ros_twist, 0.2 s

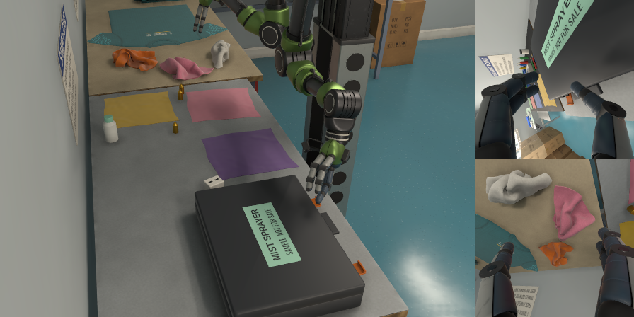R 278 -549 243, 18 -29 -94, 36 91 -21, 126, tips 0 -75 146, 12 74 147, -12 74 147. L 165 573 147, 56 65 -52, -40 -34 -85, 49, tips 0 34 145, 12 -33 146, -12 -32 146. Base. Camera 563 1454 884, -18 -81 -56, -98 22 0

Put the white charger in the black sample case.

right_twist: {linear: {x: 0.000, y: 0.000, z: 0.000}, angular: {x: 0.01, y: 0.00, z: 0.00}}
right_gripper: {position: 0.126}
right_thumb: {thumb_x: 0.000, thumb_y: 0.000, thumb_z: 0.000}
right_index: {index_x: 0.000, index_y: 0.000, index_z: 0.000}
right_middle: {middle_x: 0.000, middle_y: 0.000, middle_z: 0.000}
left_twist: {linear: {x: -0.089, y: 0.015, z: -0.056}, angular: {x: 0.42, y: 0.19, z: -0.24}}
left_gripper: {position: 0.049}
left_thumb: {thumb_x: 0.000, thumb_y: 0.000, thumb_z: 0.000}
left_index: {index_x: 0.000, index_y: 0.000, index_z: 0.000}
left_middle: {middle_x: 0.000, middle_y: 0.000, middle_z: 0.000}
cmd_vel: {linear: {x: 0.000, y: 0.000}, angular: {z: 0.00}}
